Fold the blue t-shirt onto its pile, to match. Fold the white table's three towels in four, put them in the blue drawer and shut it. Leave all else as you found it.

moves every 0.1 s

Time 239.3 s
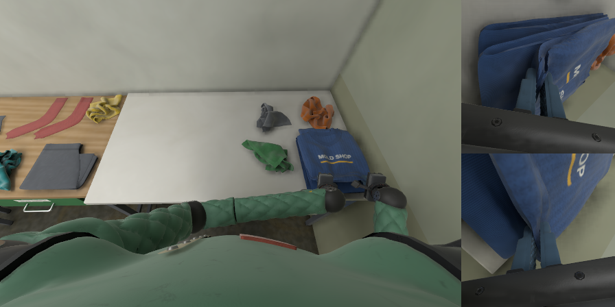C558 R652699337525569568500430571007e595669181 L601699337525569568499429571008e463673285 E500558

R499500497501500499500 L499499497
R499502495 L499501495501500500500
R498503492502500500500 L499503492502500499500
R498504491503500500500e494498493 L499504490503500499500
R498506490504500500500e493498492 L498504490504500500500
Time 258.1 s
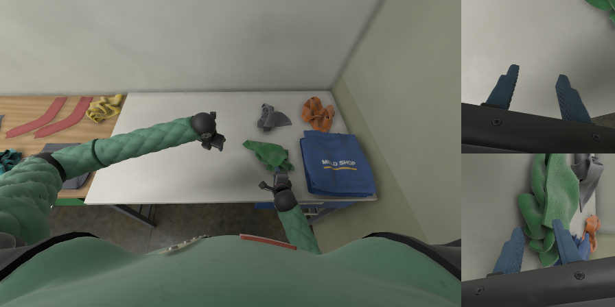C558 R554703347504553585503415553037e588671179 L482676364511596524591500459049e359628308 E500558

hold
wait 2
R501499502
R501499506
R501499511
R501500515e498508519
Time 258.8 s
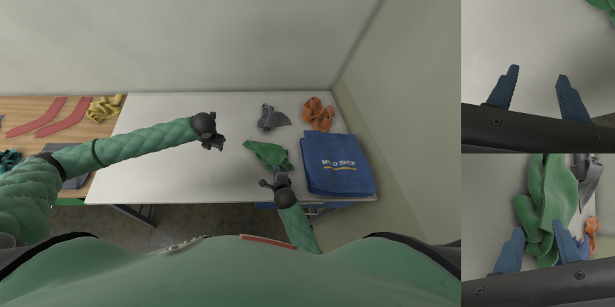C558 R555703350504553585503415553037e588672182 L482676364511596524591500459049e359628308 E500558

R501500517
R501500516
R502499513
R502499508
R501499504
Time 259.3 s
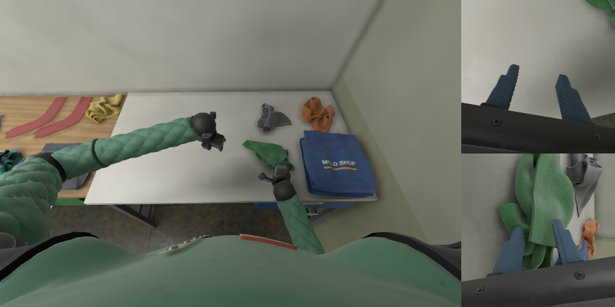C558 R555704357504553585503415553037e588675189 L482676364511596524591500459049e359628307 E500558

hold
hold
hold
R501499499499500500491
hold
R501499499500500500500
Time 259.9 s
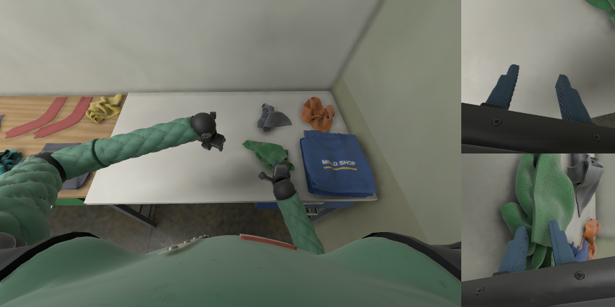C558 R555704357504554584503416553028e589675190 L482676364511596524591500459049e359628308 E500558

hold
R500499499500500500489
hold
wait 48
R501499499501500500492
hold
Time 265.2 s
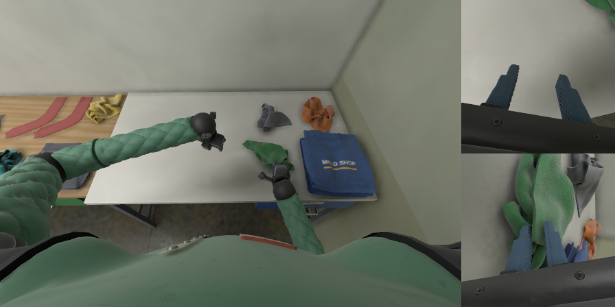C558 R555704357504553585502415553017e588675190 L482676364511596524591500459049e359628308 E500558

hold
R501499499500500500497
hold
R501499499500500500505
R501499499500500500495
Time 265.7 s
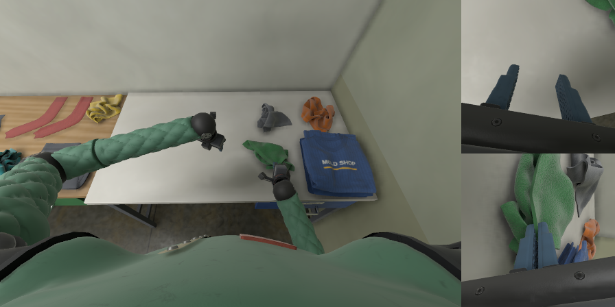C558 R555704357504553585502415553003e588675190 L482676364511596524591500459049e359628308 E500558

hold
hold
hold
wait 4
R500495501 L499498500501497500500
R499490502499500500500 L496497502503493500500
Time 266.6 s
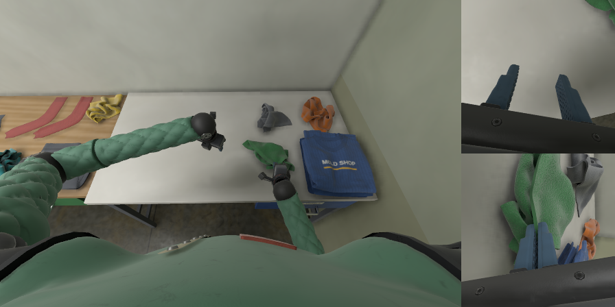C558 R555703358504553585502415553003e588675190 L482676364511596525592500460049e359628307 E500558

R498484504 L493497504505489501500
R497480505499499501500 L491498504507486501503
R497479506498499501500 L491497505508485500500
R497478505498499500500 L491497505508484500500
R497478505498499500500 L490497505508484501500
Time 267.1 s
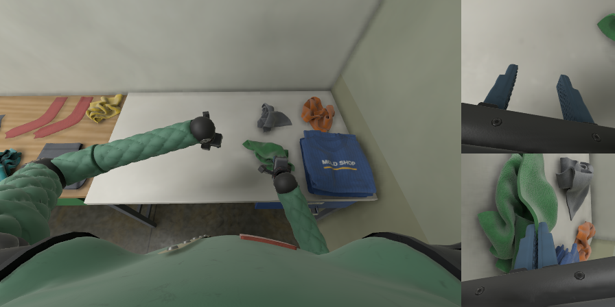C558 R553694360503556583502417556003e592676196 L477675367503593537599504484052e358631304 E500558

R497479505499499500500 L490497505508484501500
R497479506499499500500e502504518 L491497505508485501500e504506498
R496480505498499500500e501504518 L491497505508484501500
R496479505498499500500e501504519 L492497505507484500500
R496479505498499500500e502504520 L492497504507484500503
